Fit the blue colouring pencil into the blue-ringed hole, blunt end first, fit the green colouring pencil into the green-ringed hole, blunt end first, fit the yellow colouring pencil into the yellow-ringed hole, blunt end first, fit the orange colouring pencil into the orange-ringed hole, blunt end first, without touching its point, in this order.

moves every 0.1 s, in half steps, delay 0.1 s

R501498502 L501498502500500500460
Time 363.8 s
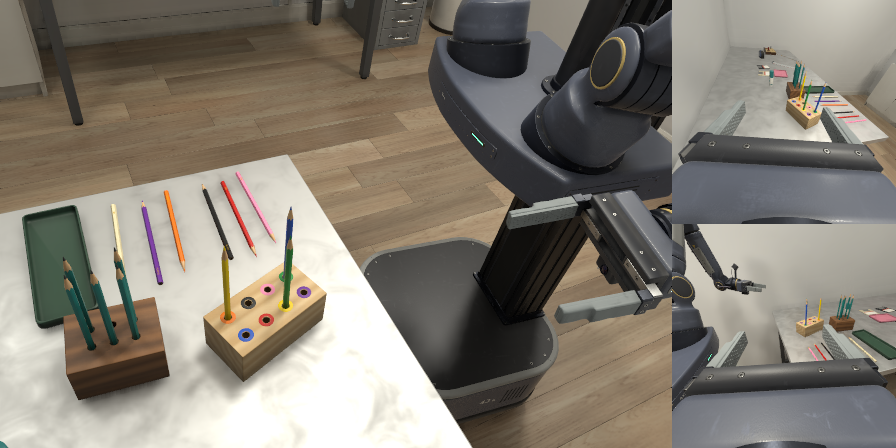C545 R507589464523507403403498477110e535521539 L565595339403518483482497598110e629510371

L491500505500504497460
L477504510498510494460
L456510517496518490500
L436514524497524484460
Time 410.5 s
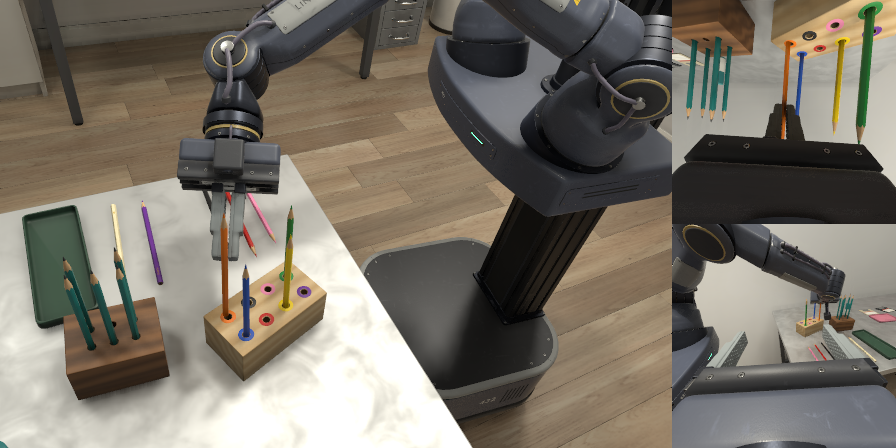C545 R506589464523507403403498477110e535521539 L486612348504549413600501505006e544551438

L507506499
L509506498
L511506498
hold
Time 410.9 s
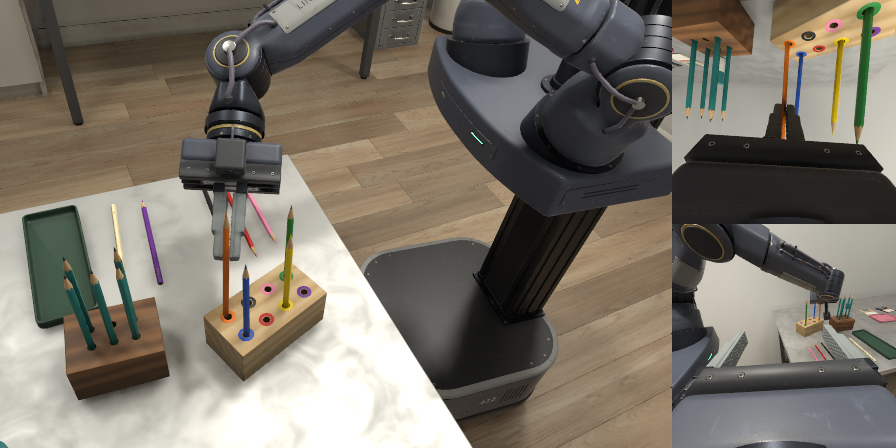C545 R506589464523507403403498477110e535521539 L487612348504549413600501505006e544550438

L507506496
L506504495
L508506493
hold
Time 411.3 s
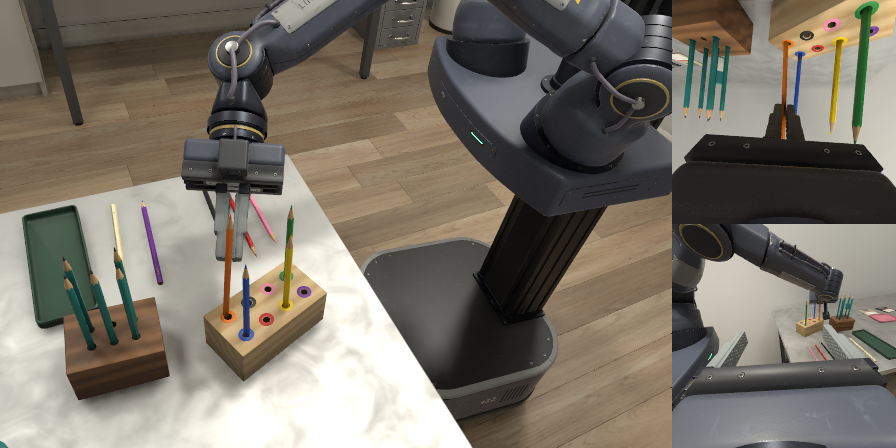C545 R506589464523507403403498477110e535521539 L487613348503549413600502505006e544550438

L509506495
hold
hold
L506506495
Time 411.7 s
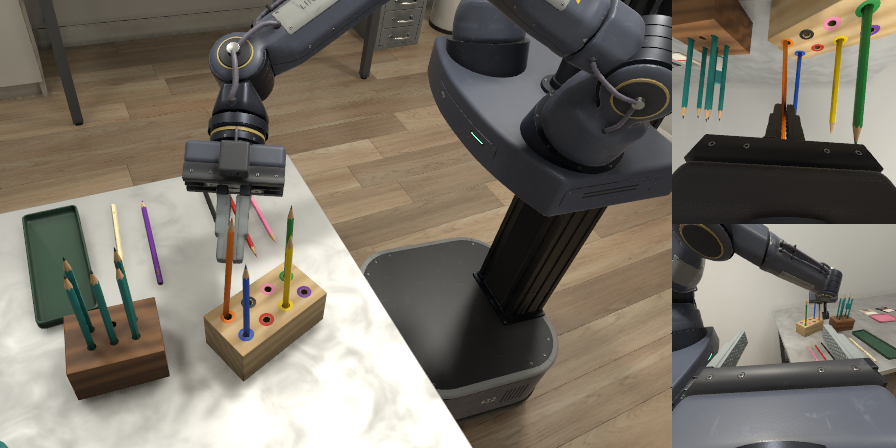C545 R506589464523507403403498477110e535521539 L488613347503549413600502505006e545550438

L508506493
L508506493
L506506495
L503506495
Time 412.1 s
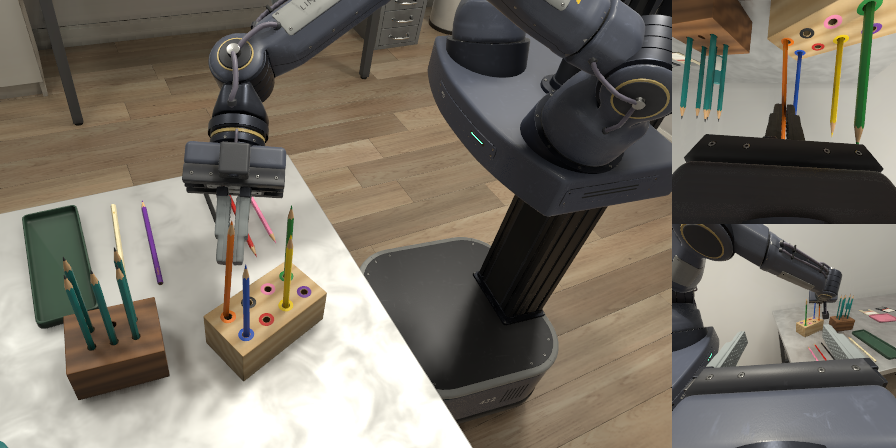C545 R506589464523507403403498477110e535521539 L488613347503549413600502505006e544550438

hold
hold
L503506497
hold
L500506497
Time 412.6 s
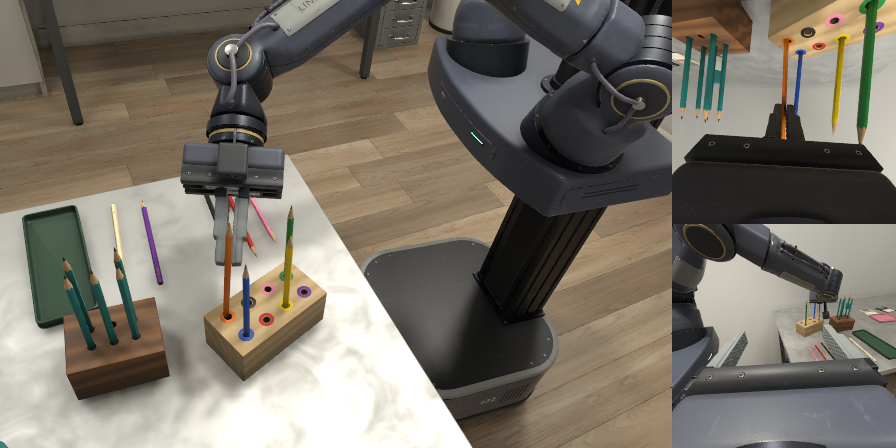C545 R506589464523507403403498477110e535521539 L487613346504549413600502505006e544550437

hold
L500506497
hold
L502506499
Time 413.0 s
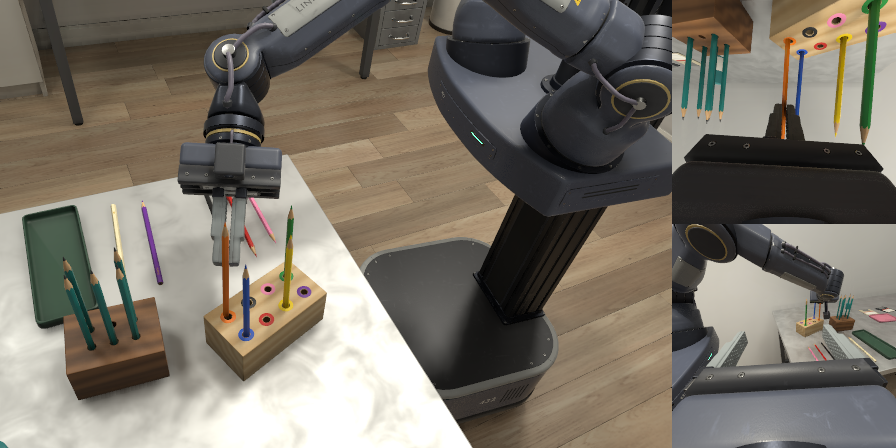C545 R506589464523507403403498477110e535521539 L487613346504549413600501505006e544550437

L502506499
L500506500
L500506503
L500506503
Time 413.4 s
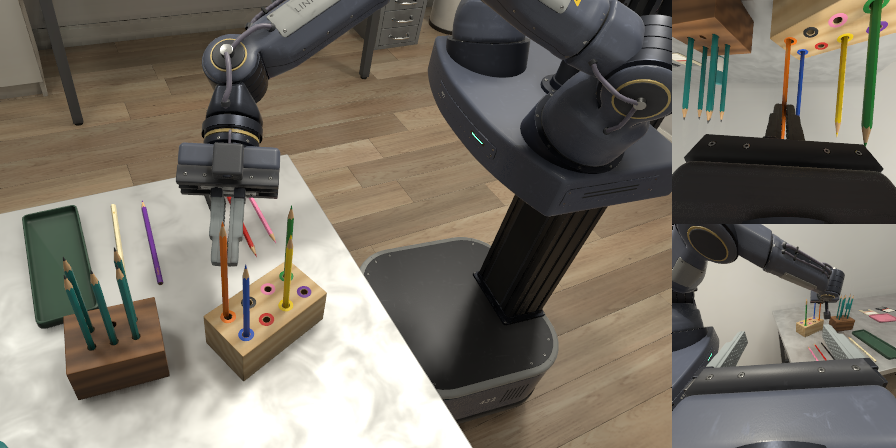C545 R506589464523507403403498477110e535521539 L486613346504549413600501505006e544551436

L500506503
L500506503
L501506504
L501506504
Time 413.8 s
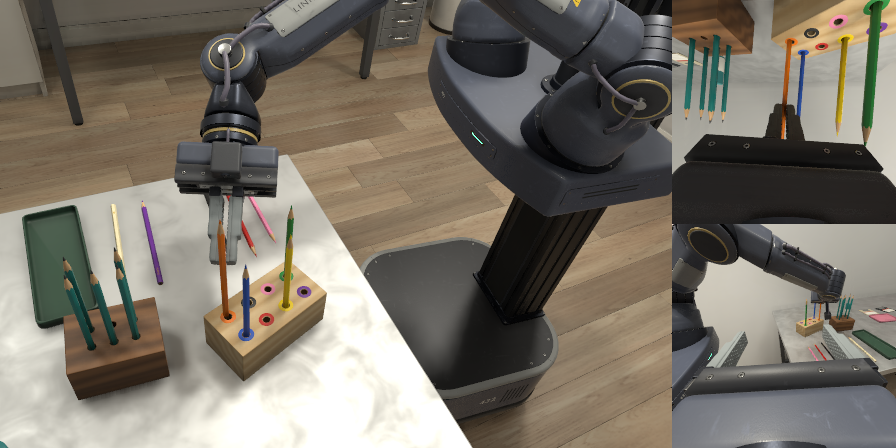C545 R506589464523507403403498477110e535521539 L486613347504549413600500505006e543551437

hold
L503506503
L503506503
hold
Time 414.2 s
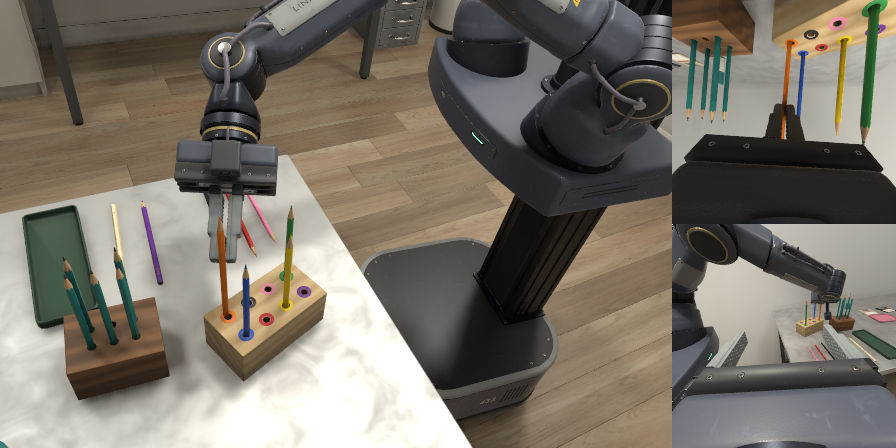C545 R506589464523507403403498477110e535521539 L486613347504549413600500505006e544551437

L504506502
hold
L504506502
L506506500
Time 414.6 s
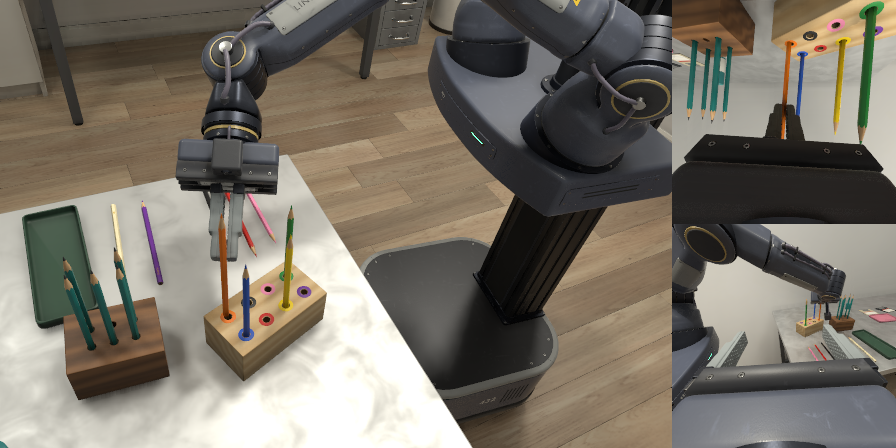C545 R506589464523507403403498477110e535521539 L486613348504549413600501505006e544551438

hold
L506506500
L508506501
hold
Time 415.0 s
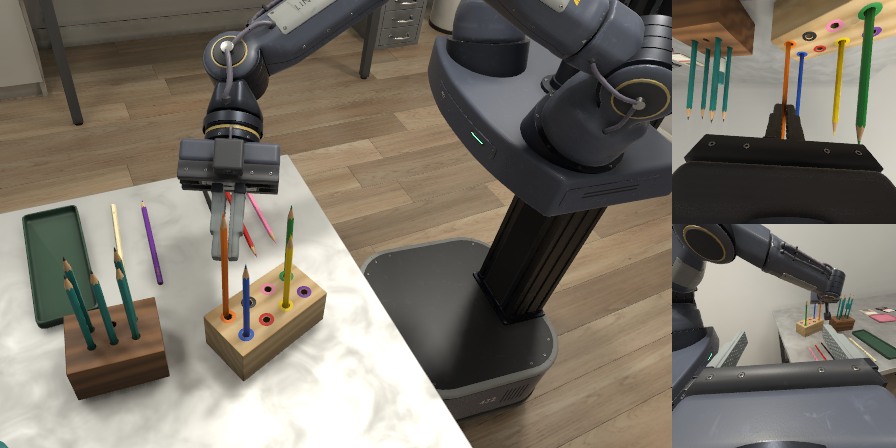C545 R506589464523507403403498477110e535521539 L486613348504549413600501505006e544551438

L507506499
L507506499
L509506498
L510506496
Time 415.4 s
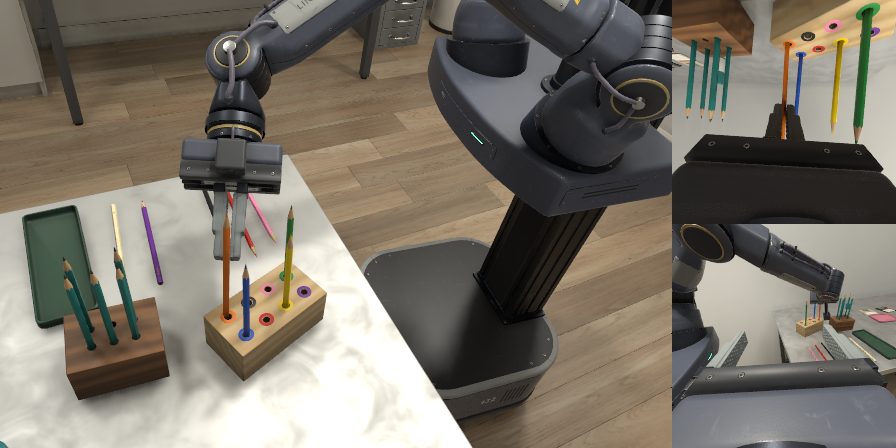C545 R506589464523507403403498477110e535521539 L487613348504549413600501505006e544550438

hold
L507504496
L507506496
L508506493
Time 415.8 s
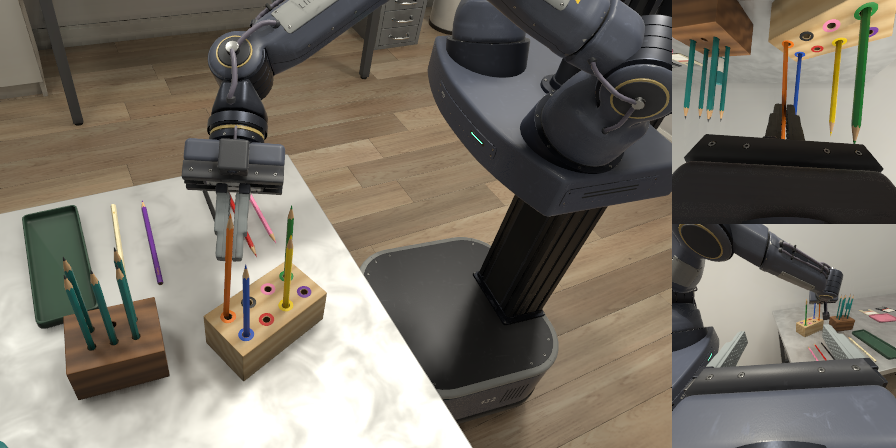C545 R506589464523507403403498477110e535521539 L488613348503549413600502505006e545550438

L509506492
hold
hold
L507506496
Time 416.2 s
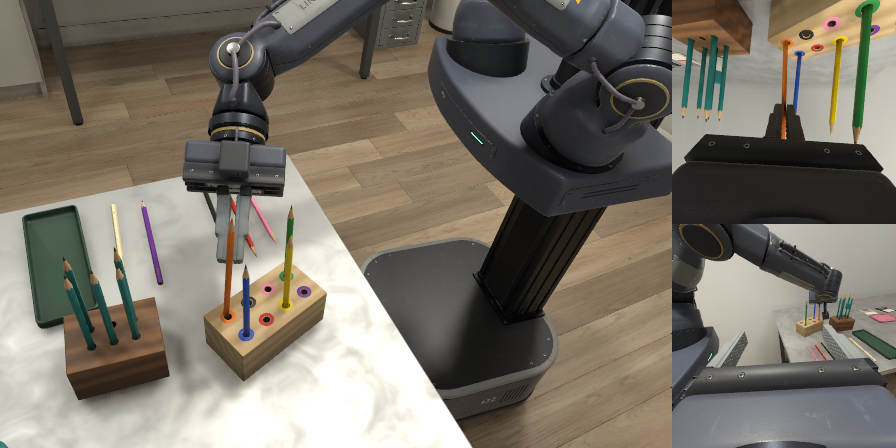C545 R506589464523507403403498477110e535521539 L488613347503549413600502505006e544550438

L508506493
hold
L506506495
L505504496
L505506496
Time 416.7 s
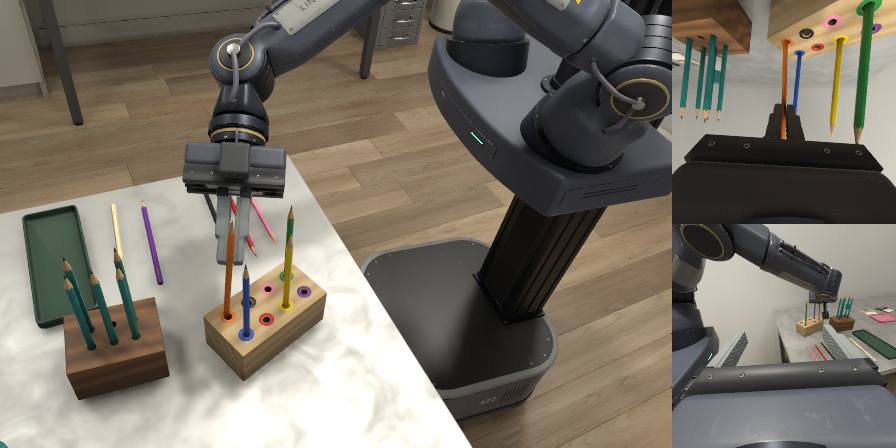C545 R506589464523507403403498477110e535521539 L488613347503549413600502505006e544550438

L503506495
hold
L503506497
L503506497
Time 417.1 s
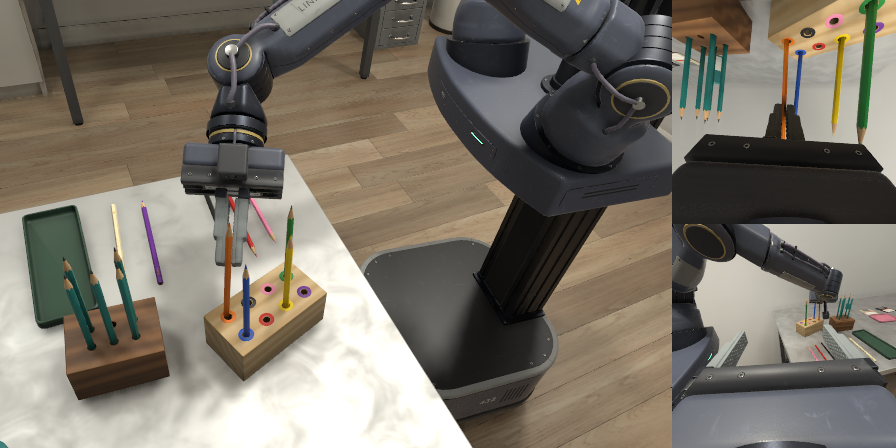C545 R506589464523507403403498477110e535521539 L488613346504549413600502505006e544550437

L500506497
L500506497
hold
L502506499
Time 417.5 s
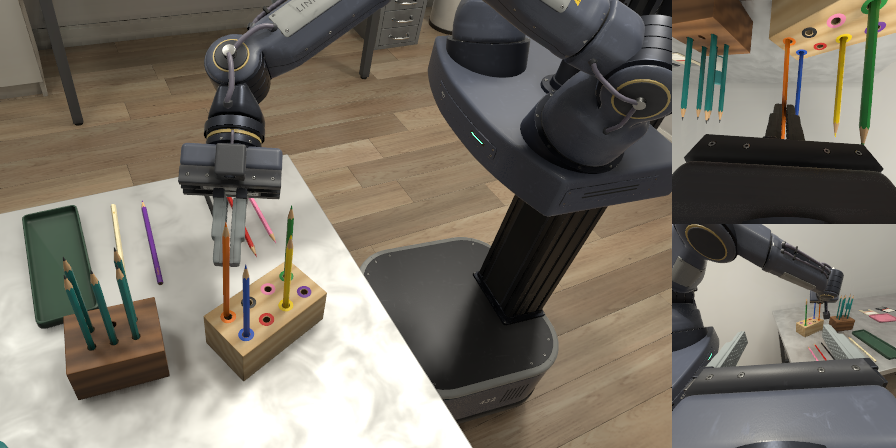C545 R506589464523507403403498477110e535521539 L487613346504549413600501505006e544550437

hold
L500506500
L501506502
L500506503
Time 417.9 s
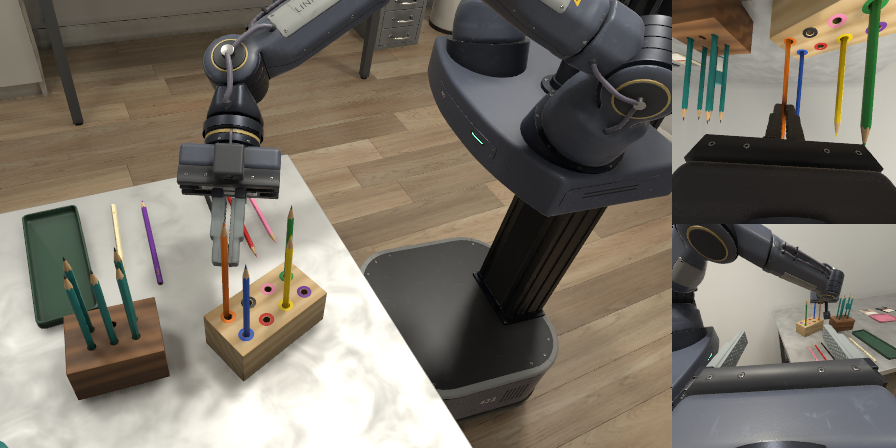C545 R506589464523507403403498477110e535521539 L487613346504549413600501505006e544551437

L501506504
L501506504
L501506504
L504506505
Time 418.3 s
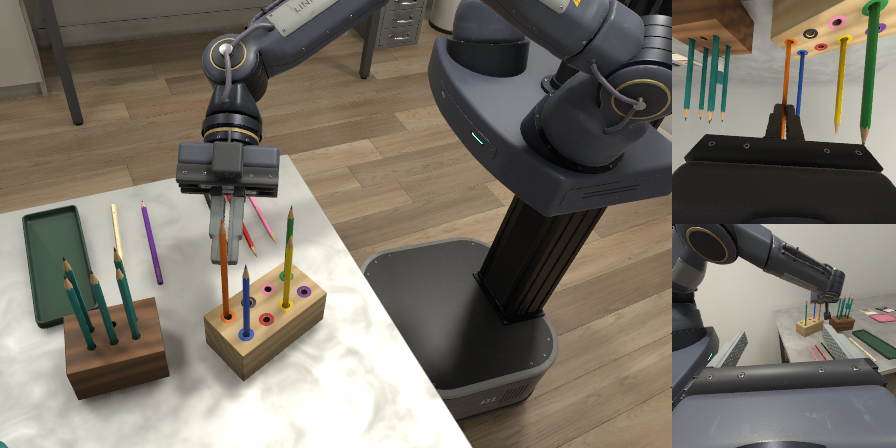C545 R506589464523507403403498477110e535521539 L486613347504549413600501505006e544551437

hold
L506506500
L507506499
L507506496
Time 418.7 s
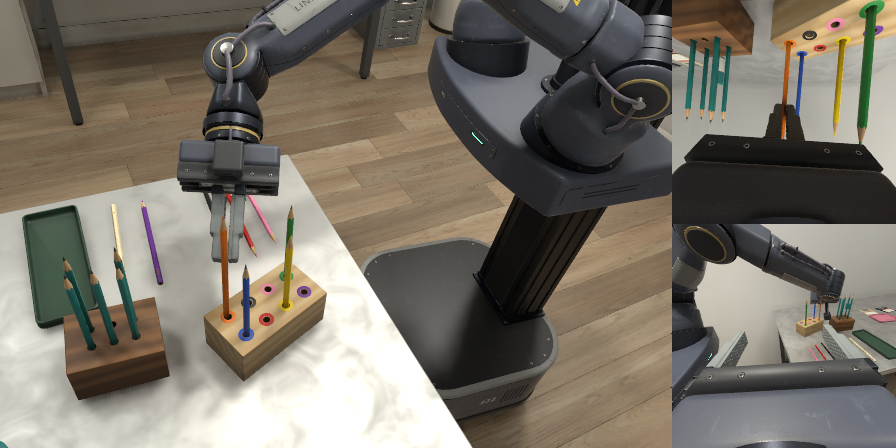C545 R506589464523507403403498477110e535521539 L486613348504549413600501505006e544551438

L506506495502504499500
hold
L506506498502500499500
L506504500503494500500
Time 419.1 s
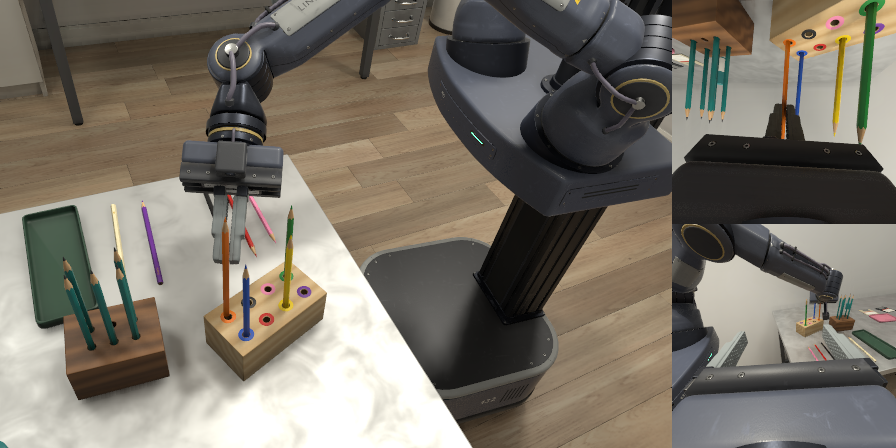C545 R506589464523507403403498477110e535521539 L487613347502549413600501503006e544550438

L506506498503492500500
L503506497502498499500
L503506497502504499500
L504506499502508499500
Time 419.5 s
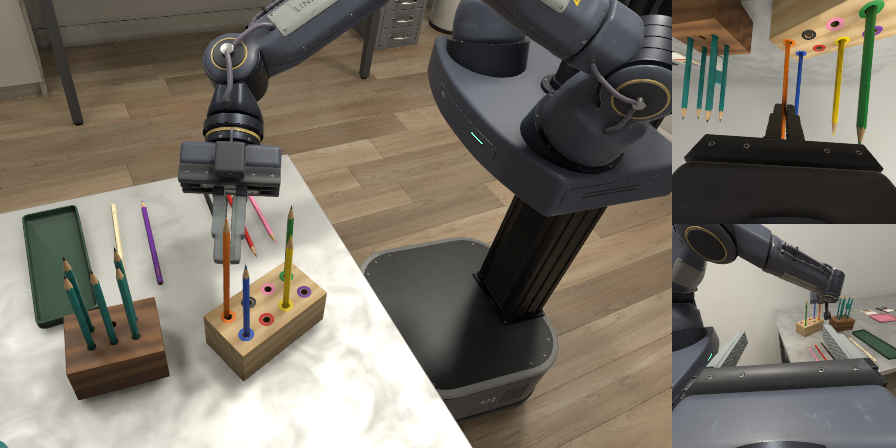C545 R506589464523507403403498477110e535521539 L487613347505549413600501506006e544551437

L504506499504502499500
L503504497504496499500
L503506497502492499500
L503506500502496499500
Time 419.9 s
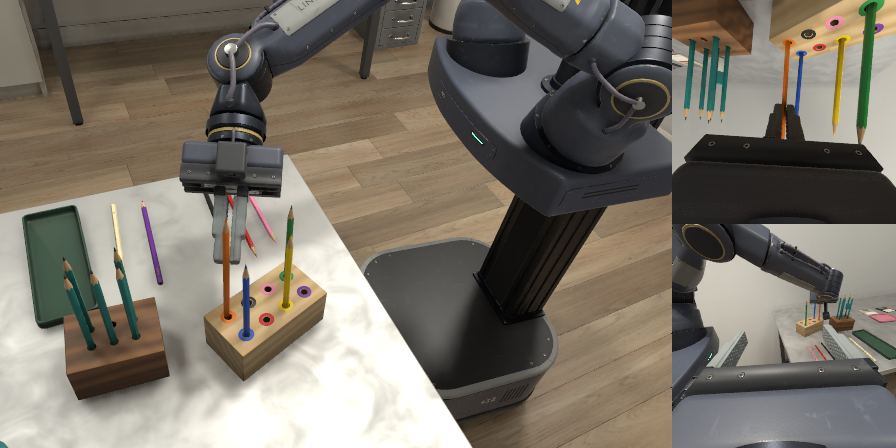C545 R506589464523507403403498477110e535521539 L487613347503549413600501505006e544550437

L503506500502502499500
L503506500503508500500
hold
L503506500503498500500
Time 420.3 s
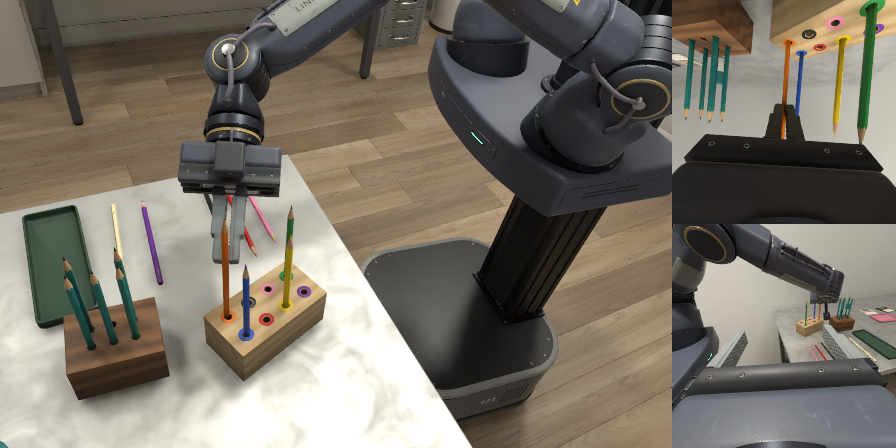C545 R506589464523507403403498477110e535521539 L487613347503548412600501504006e544551438

L504504502504492499500
L504506502
L504506499503500500500
L506506498502506499500
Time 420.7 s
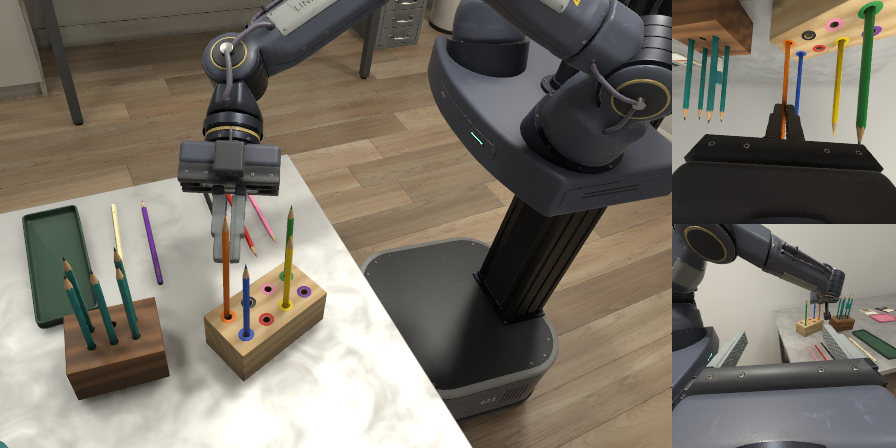C545 R506589464523507403403498477110e535521539 L487613348505549413600501506006e544551437

L506506498502506499500
L506506498503500500500
L505506496503496500500
hold
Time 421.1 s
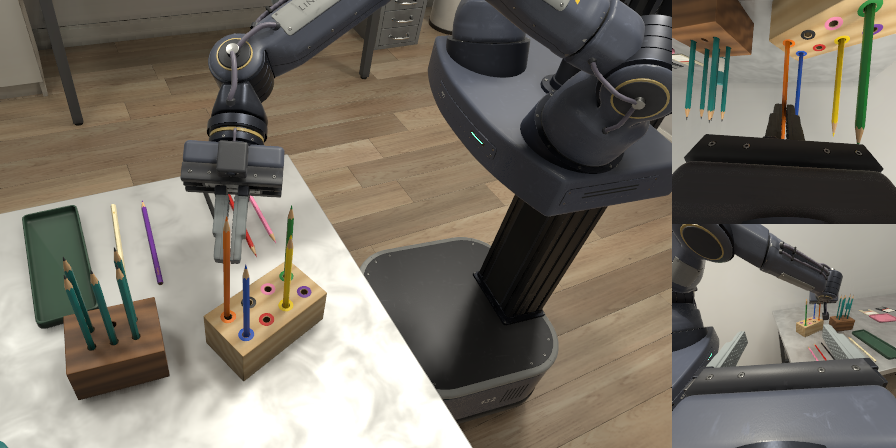C545 R506589464523507403403498477110e535521539 L487613347503549413600501504006e544550438

L505506496502498499500
hold
hold
L502498499500500500500
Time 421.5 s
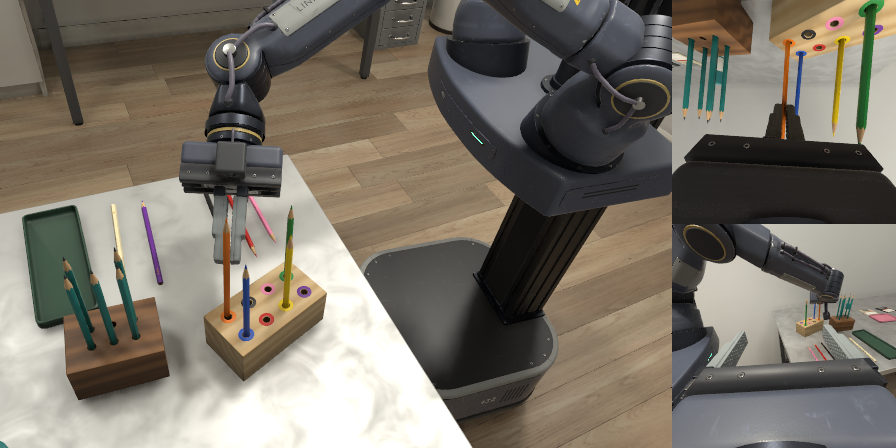C545 R506589464523507403403498477110e535521539 L487613347504549413600501505006e544551438

L504496499502500499500
L504494499
L504494499499500496500
L500496500495500494500
L502502499
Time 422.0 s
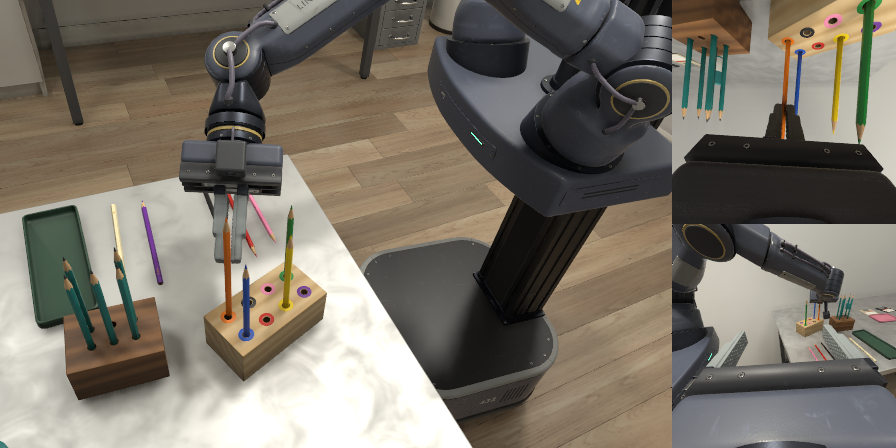C545 R506589464523507403403498477110e535521540 L487612347505549413600500505006e544550437

L502508499
L503510497
L502512499
L503516497
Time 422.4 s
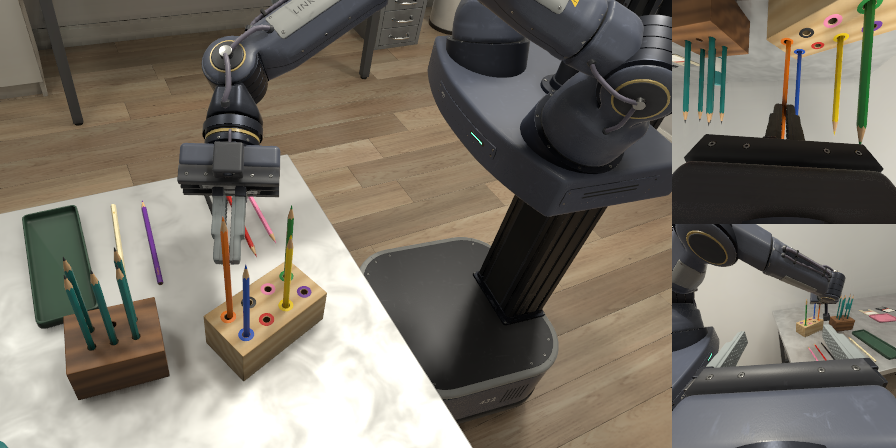C545 R506589464523507403403498477110e535521540 L487613347506547412600498505006e543552438

L504520499502500499500
L502500499503500500500
hold
L503500497
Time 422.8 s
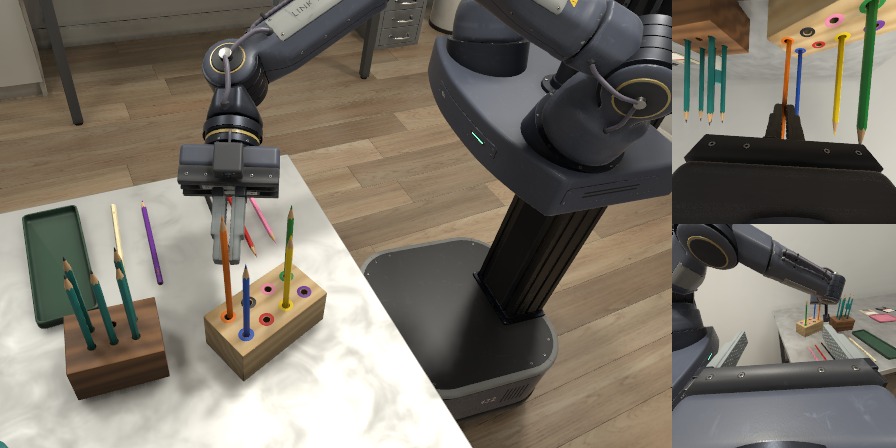C545 R506589464523507403403498477110e535521539 L487613347505545411600498505006e543553438

hold
hold
hold
L504496499502500499500
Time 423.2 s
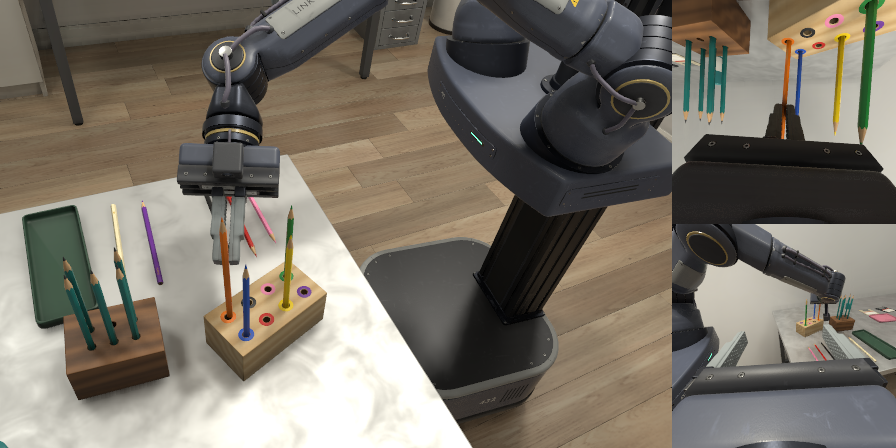C545 R506589464523507403403498477110e535521539 L487613347505546412600498505006e543552438

L504494499
L503492500498500501500
L501496502494500502500
L501498502494500502500
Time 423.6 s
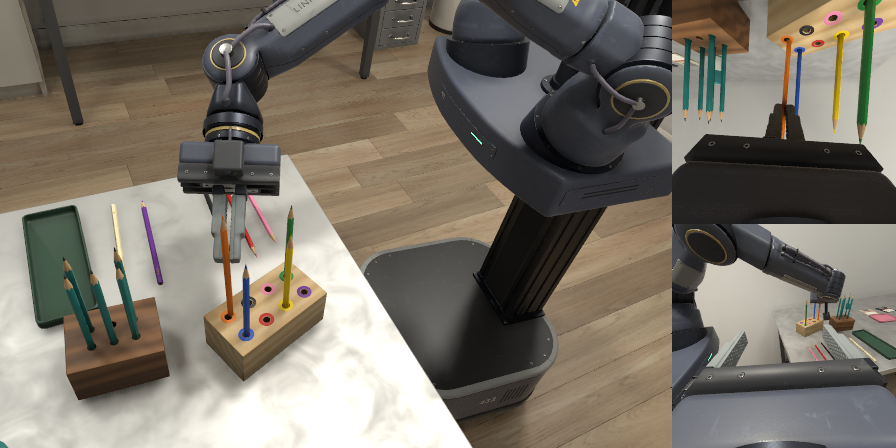C545 R506589464523507403403498477110e535521540 L487612347505546411600498505006e544552438

hold
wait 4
L503500497
hold
hold
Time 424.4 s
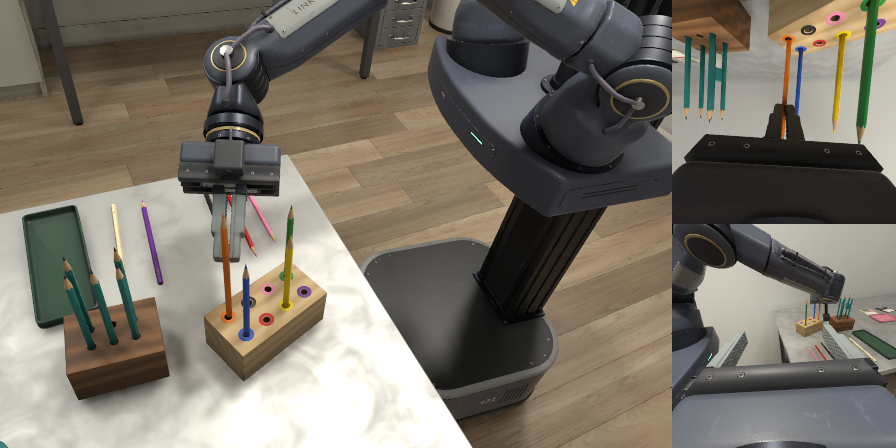C545 R506589464523507403403498477110e535521540 L487612347505544411600499505006e544553439

hold
L502500499
L500502497
hold
L502500499
hold
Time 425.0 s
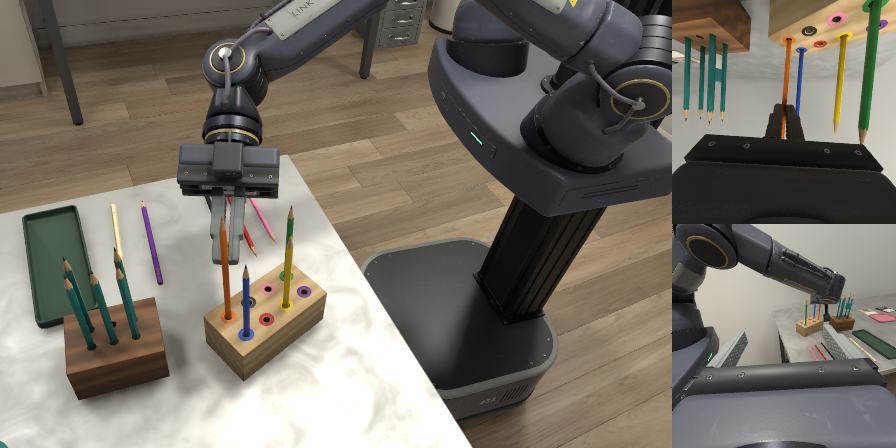C545 R506589464523507403403498477110e535521540 L487613347505544411600499505006e543553439

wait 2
L501500502
hold
L501504502
L502508499
L503510497
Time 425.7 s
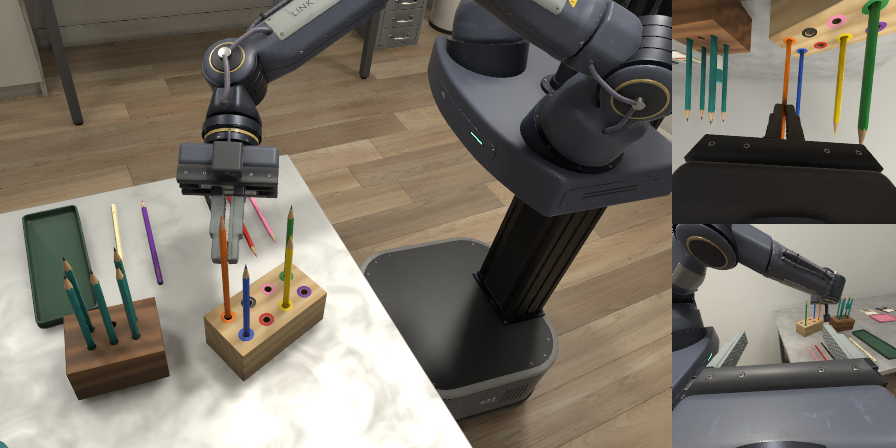C545 R506589464523507403403498477110e535521540 L486613347505544411600499505006e543554439

L504512499
L504510499
L503510500500500503500
L503510500
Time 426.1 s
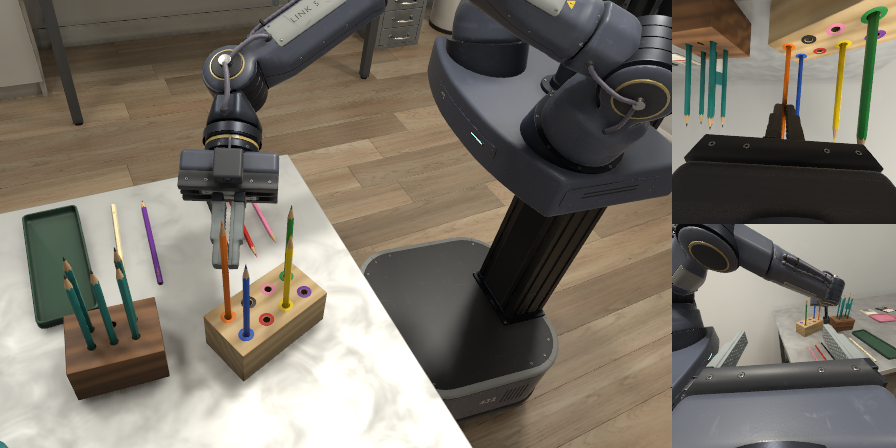C545 R506589464523507403403498477110e535521540 L487615347505544410600499505006e543555439

L504510499
L504510499
L503512497
L502510499
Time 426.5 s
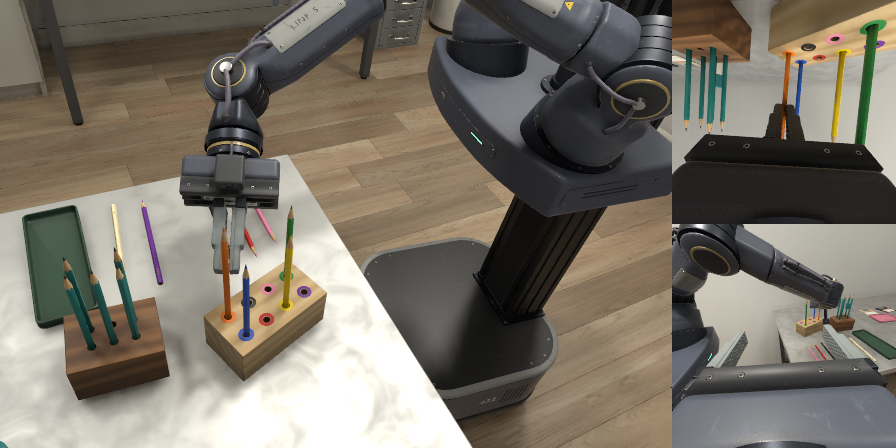C545 R506589464523507403403498477110e535521540 L487618347505544410600500505006e542556439

L503510500
L503510500
L503510500
L502510499
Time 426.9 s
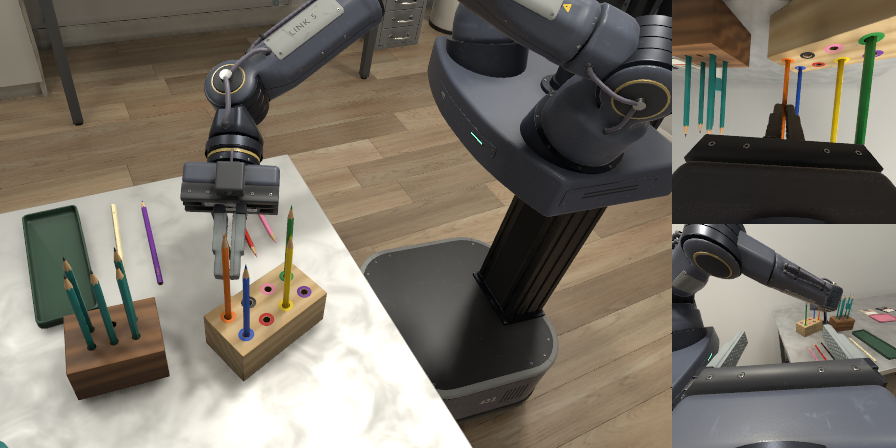C545 R506589464523507403403498477110e535521540 L487620347505544410600500505006e542558439

L502510499
L502510499
L503510500
L504510499
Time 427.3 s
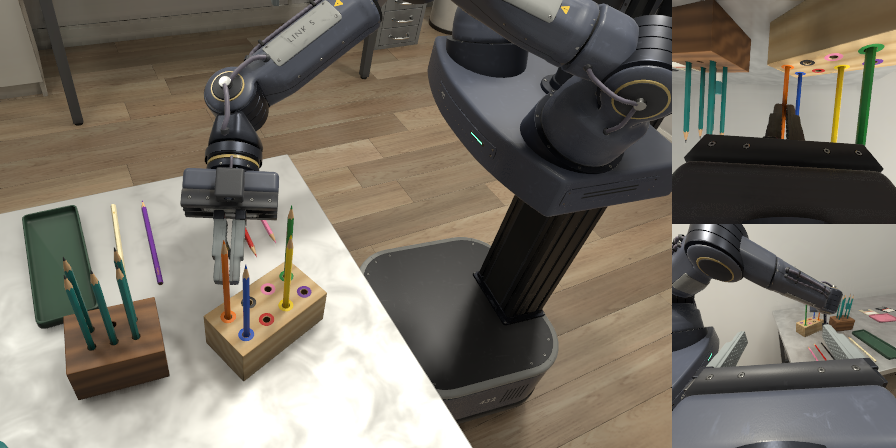C545 R506589464523507403403498477110e535521540 L487622347505544410600500505006e541560439

L504508499
hold
L502500499
hold
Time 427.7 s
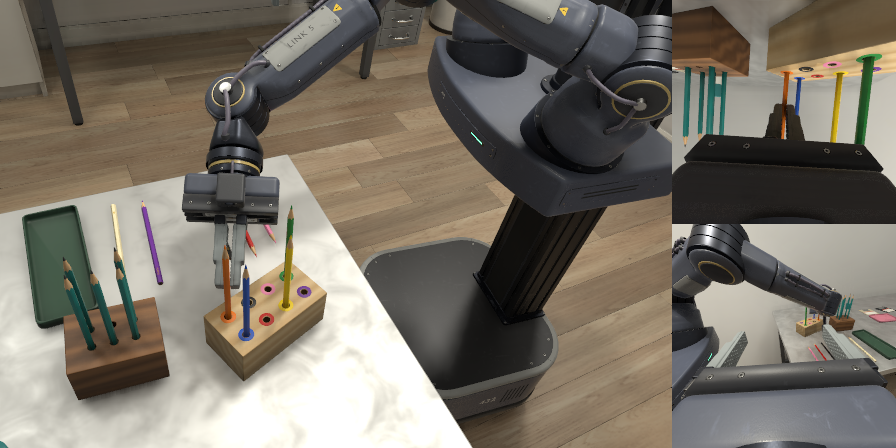C545 R506589464523507403403498477110e535521540 L487624347505544410600500505006e541561439

hold
L503498500500500500510
hold
hold
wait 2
